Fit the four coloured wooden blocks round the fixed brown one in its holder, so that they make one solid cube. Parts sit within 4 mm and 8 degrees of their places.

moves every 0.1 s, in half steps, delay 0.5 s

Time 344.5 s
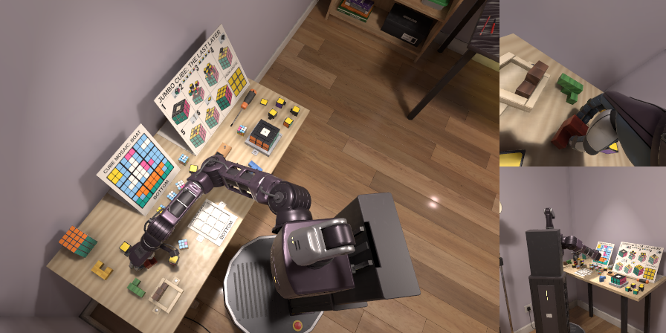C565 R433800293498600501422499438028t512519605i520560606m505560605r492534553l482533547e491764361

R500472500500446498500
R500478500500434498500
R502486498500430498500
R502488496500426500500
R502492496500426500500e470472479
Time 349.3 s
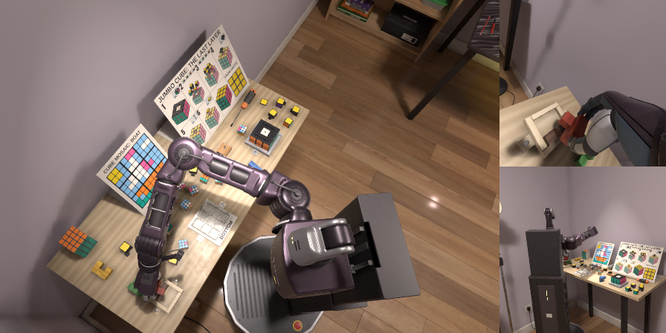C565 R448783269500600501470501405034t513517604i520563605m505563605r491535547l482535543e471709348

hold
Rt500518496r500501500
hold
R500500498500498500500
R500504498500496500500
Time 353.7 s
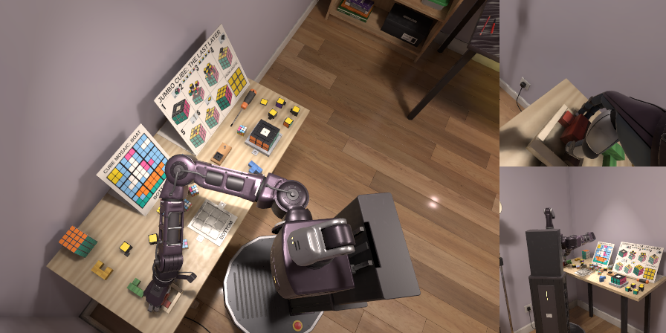C565 R451798264499600501451500413047t513510605i520569605m505569605r491535549l482533545e469725345

R486460502500532500500i500510500r500500501l501500501
R478470505500550500500l501500501
R470480507500564500500l500500501e496506486
R468488507500570500500l500500502
R466492505500572500500
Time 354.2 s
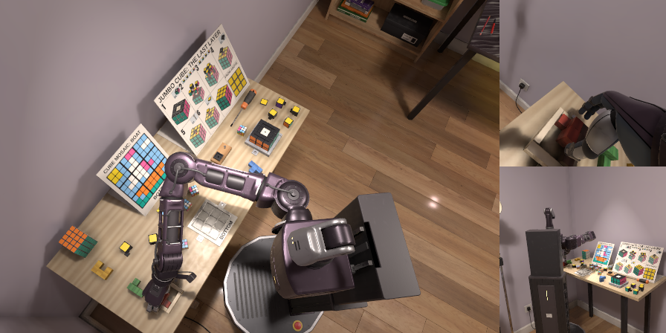C565 R450792264499600500447500415060t513503605i520576605m505576605r492534555l481533548e469722346

R466496507500574500500
R468496507500574500500e487488450
R468498507500574500500
R466498507500572502500
R468502507500572500500
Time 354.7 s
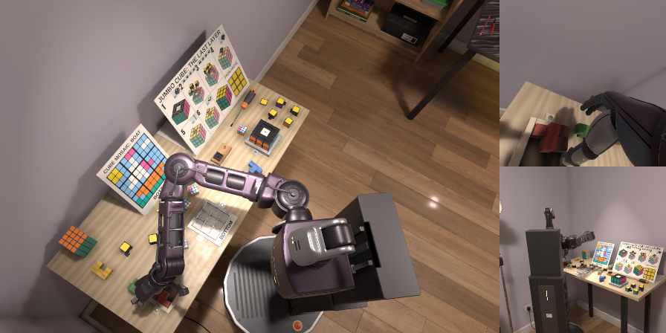C565 R442787266500600500411500455071t513497605i520581605m505581605r492534555l482533550e468724342

R470506507502566500500
R474510505502556502500e502424414
R482514504500542502500e506440430
R490516502500524502500
R498518500500510500500
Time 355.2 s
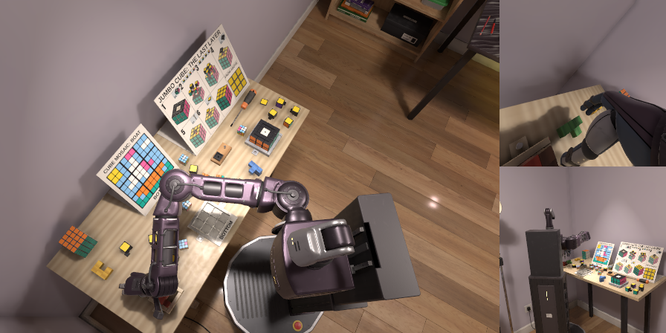C565 R433787269501600500402501520071t513497605i520581605m505581605r492534555l482533550e466723329

hold
hold
hold
R502508498
R502518500
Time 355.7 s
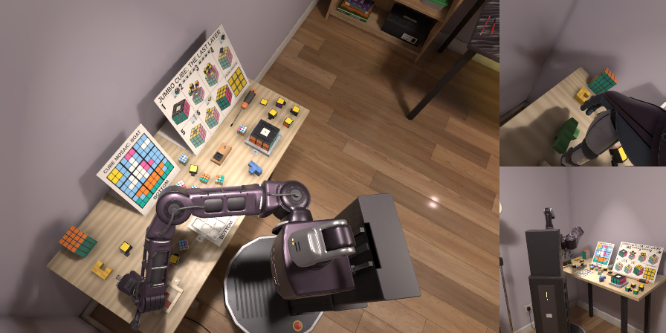C565 R429792270500600500414500550071t513497605i520581605m505581605r492534555l482533550e466714315

R502530500
R502536500t500506500i500494500m500494500
R502530498t500512500i500488500m500488500
R502520498i500488500m500488500
Rt500501500i500499500m500499500
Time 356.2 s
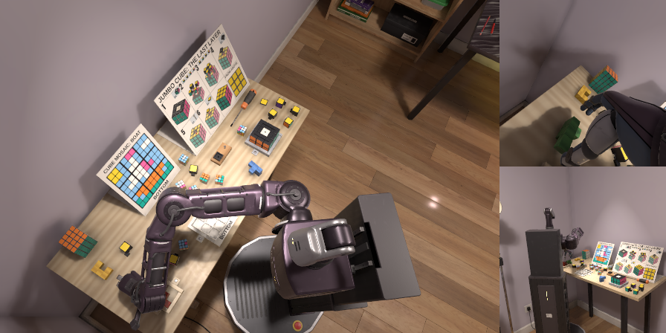C565 R428794270500600500414500550071t513497605i520581605m505581605r492534555l482533550e466716315

Rt500507500i499499500m500499500r500500499l500500499
Rt501515500i499495500m500496499r500500497l500500498
Rt501518499i499492500m500492499l501500498
R502500500l501501498
Rt501518498i500489499m500490498r500500498l501501498
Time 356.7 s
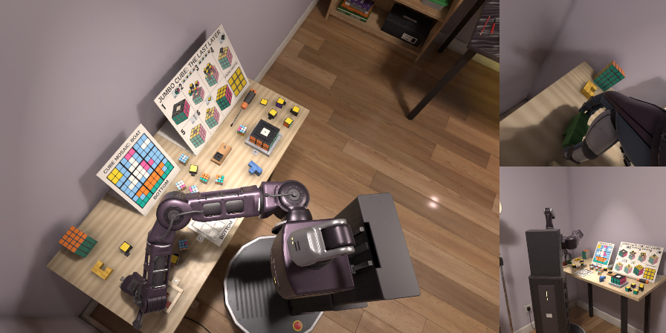C565 R428800270500600500413500550056t513504605i520572605m505572605r492534555l482533550e466721314

Rr500500498
Rr500500498l500500498
R502500500
Rm500491499r500500498l500500498
R502500500
hold
Rr500501498l500501498
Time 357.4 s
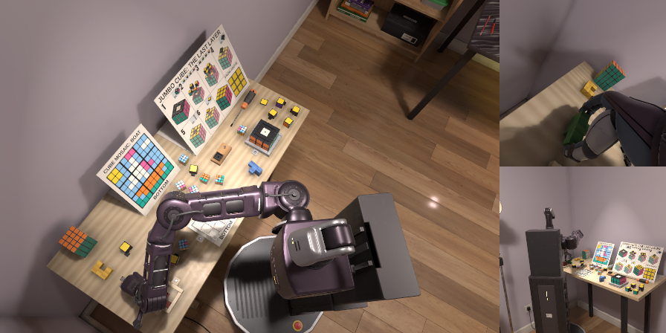C565 R428800270500600500413500550053t513506605i520572605m505572605r492534551l482534546e466721314

hold
R502492500
R502476500
R502460498500496500500e502464506
R506448498500490500500t501519498i499491500r500501499e502456512
R510450498500474500500
R514458500500456500500
R520472500500440500500
R522480501500432500500e507468556
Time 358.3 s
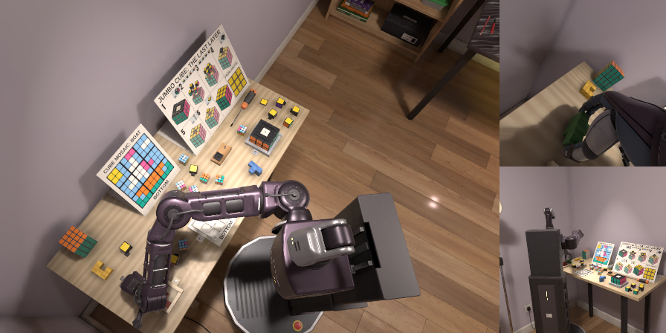C565 R428797270500600500413500550053t513506605i520572605m505572605r492535548l482535543e466717315

R522486499500428500500e507476552
R524490499500426500500
R526492499500426500500e508504566
R524494501500428500500
R524494501500426500500e511504552
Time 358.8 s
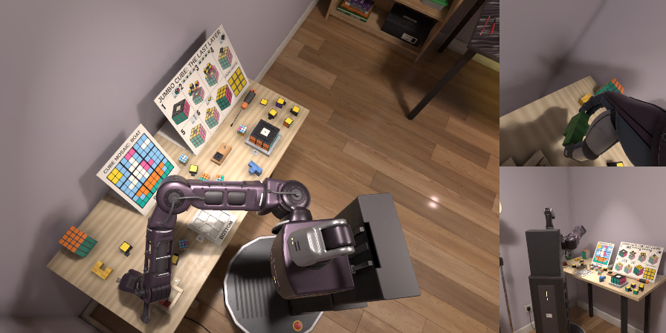C565 R432787270500600500401500516053t513506605i520572605m505572605r492536547l482535543e467708325

R522492499500426500500e511500544
R524494499500426498500e509502534
R524494499500426498500e507498522
R522494501500430500500e506482506
R518494498500436502500e504502512
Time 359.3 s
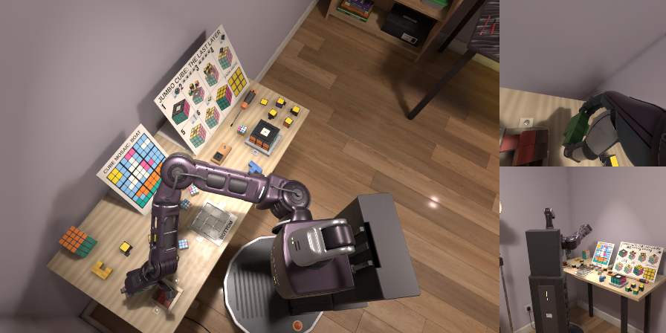C565 R437785270500600500412500452053t513506605i520572605m505572605r492536547l482535543e469707340

R516494496500440502500e501540526
R520496498500436500500e499564528
R524494501500428500500
R526494499498424500500
R526494499498424500500
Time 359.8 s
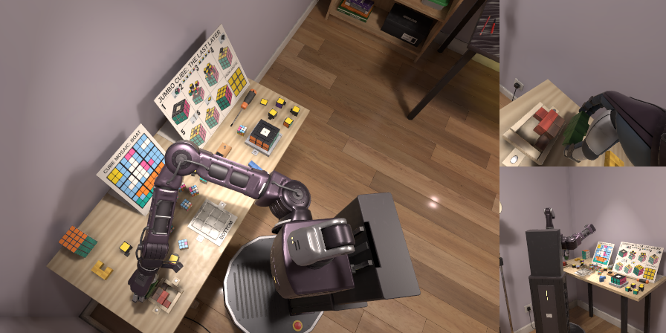C565 R443784271500600500458501409053t513506605i520572605m505572605r492536547l482535543e471706346

R526494499500426500500e489528472
R524496499502426500500
R522498497500426500500e485510452
R522502499500428500500e487508452
R520508498500440500500e489510456
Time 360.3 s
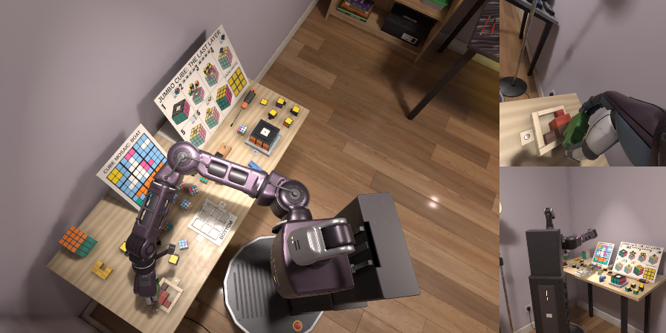C565 R448782271500600500517500402053t513506605i520572605m505572605r492536547l482535543e470721349

R516514498500450500500e493502462
R512520498500468500500e493498468
R506520500502484502500e496500482
R504514500e498500492
Re500498498
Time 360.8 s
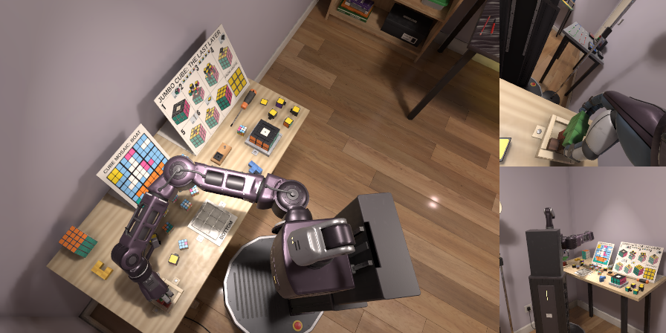C565 R453782271501600500573499432053t513506605i520572605m505572605r492536547l482535543e467724338

hold
hold
hold
R502502498
R502506496
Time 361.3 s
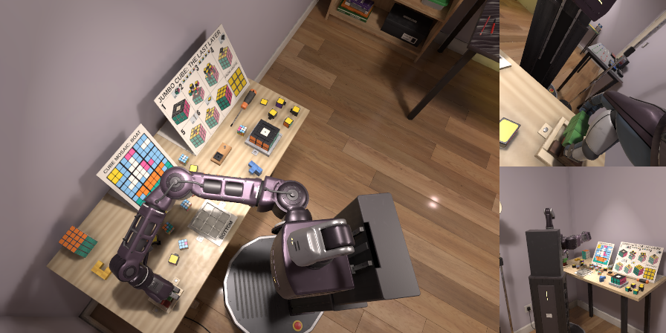C565 R455786271500600500586500448053t513506605i520572605m505572605r492536547l482535543e467724334

R502510496502498498500
R502510496
R502510498500500500500
R502510500
R502512500
R502512498
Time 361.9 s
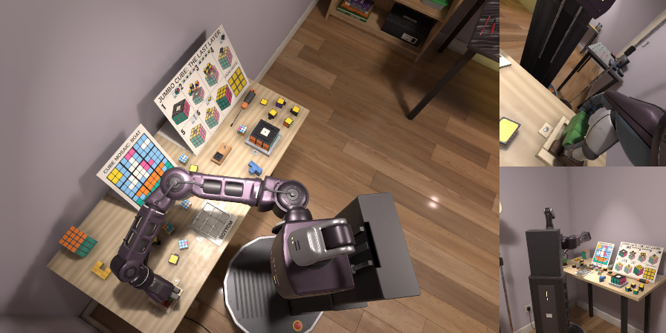C565 R455788271501600501586500449053t513506605i520572605m505572605r492536547l482535543e467725333

R502510498
R502510498
R502512498
R502512498
R502510498
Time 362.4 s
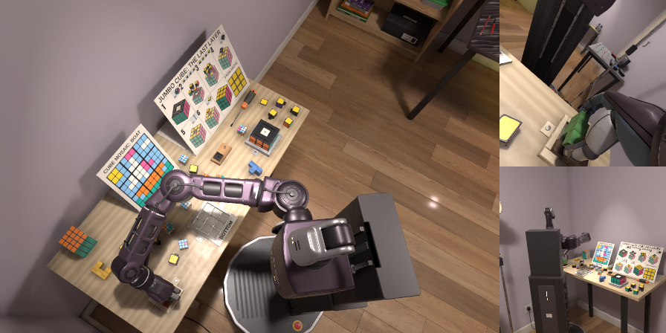C565 R455791271501600500586499449053t513506605i520572605m505572605r492536547l482535543e467727332

R500508498
R498508498
R498510498
R502512498
R504510500
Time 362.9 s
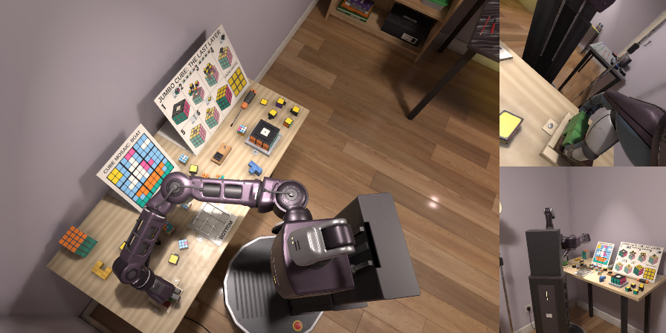C565 R455794271501600500586499449053t513506605i520572605m505572605r492536547l482535543e467729332

R504510500
R502508500
R502506498
hold
R502502498
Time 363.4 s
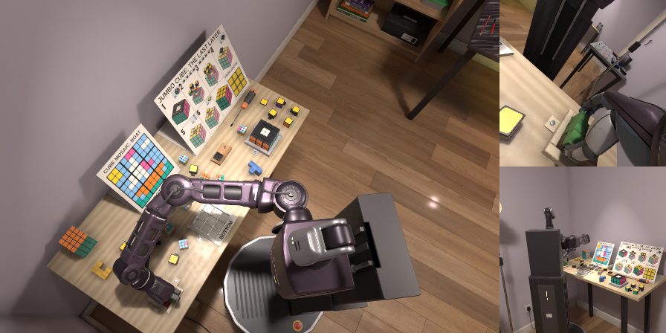C565 R455797271501600500586499449053t513506605i520572605m505572605r492536547l482535543e467731331

hold
R502500498
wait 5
Rt500518498m499491499
Rt500508500i500496500m500496500
Rt500499500i500501500m500501500
Rt500498500i500503500m500502500
Rt500496500i500504500m500504500
Rt500495500i500506500m500506500r500500501l500500501
Ri500504500r500499503l500499503
Rm500503500r500498506l501498504
Rl500498505
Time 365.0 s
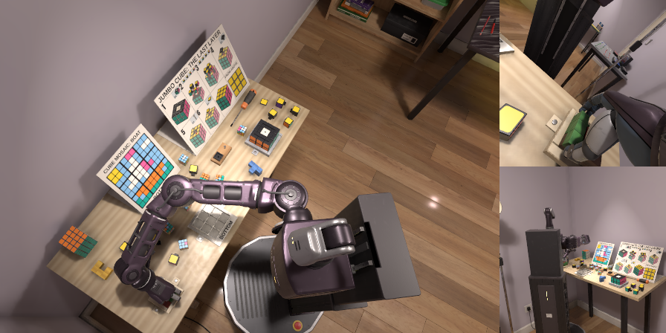C565 R455798271501600500586499449058t513504604i520574605m505574605r492536547l482535543e467732331

R502488498l500499502
R502474498t500501500i500499500m500499500r500500504l500500503
R494462502500506500500t500505500i500495500m500495500
R482458504500516500500
R462464509500534500500t500505500i500495500m500495500
R442476515500552500500t499505500i500496500m500496500
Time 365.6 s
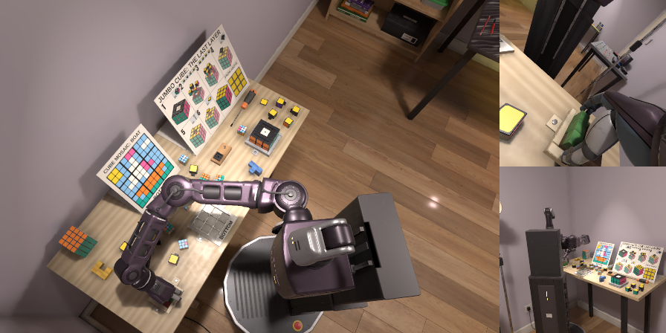C565 R455798271501600501586499449067t513499604i520579605m505579605r492534552l482533547e467732331

R426490518500566500500t500505500r500500499e505492528
R418498518500572502500t500501500i499500500m500499500r499500500e503494522
R415502520500574502500t500507500i500496500m500496500r500500499e504498520
R415504520500574502500t499500500i500499500m500499500r499500500e504502516
R417504520500574502500t499500500e502496510
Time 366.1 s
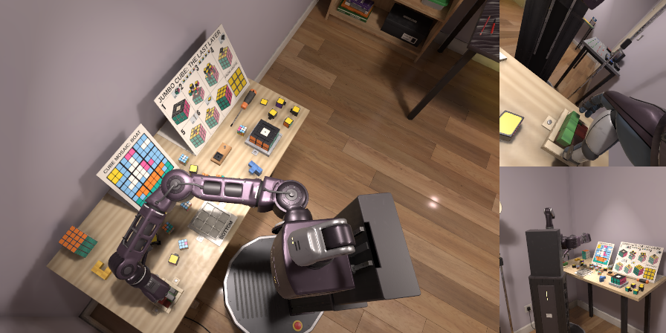C565 R449789272501600500576499435057t513504604i520573605m505574605r492534556l482533550e467728336

R415504520500574502500t500498500i500502500
R415506520502574502500i500501500
R418510518502570502500r501500500
R424514516500566502500
R438520513500556502500
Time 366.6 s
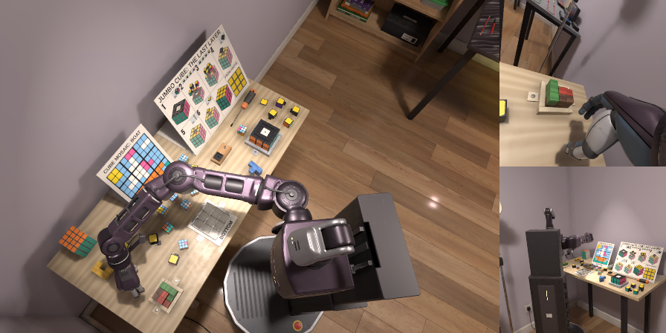C565 R427790277501600500521499402048t512510605i520570605m505570605r491534555l482533550e468727340

R458524509502538502500
R478526503502520502500
R494520500500508502500
hold
hold
